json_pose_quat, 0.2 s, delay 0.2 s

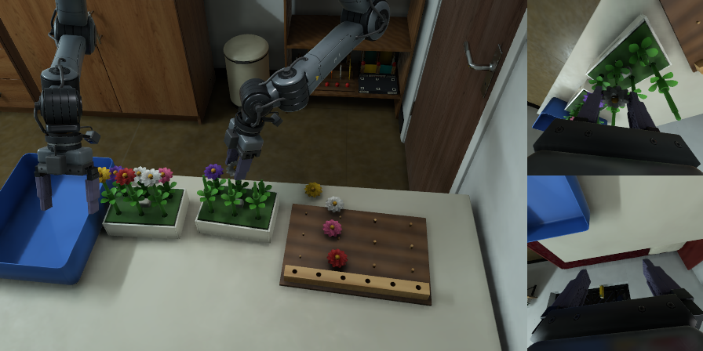R 450 -219 1041, 57 0 -82, 0 100 0, 94. L 227 89 937, 18 -28 -94, 84 54 0, 46. Base. Camera 964 294 1787, -64 -12 -76, -12 99 -5
{"right": {"position": [0.450, -0.219, 1.041], "rotation": [0.300, -0.002, 0.954, -0.001], "gripper": 0.094}, "left": {"position": [0.227, 0.089, 0.937], "rotation": [0.151, 0.474, 0.864, -0.081], "gripper": 0.046}, "base": [0.000, 0.000, 0.000]}

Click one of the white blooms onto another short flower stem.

{"left": {"position": [0.226, 0.089, 0.918], "gripper": 0.035}}
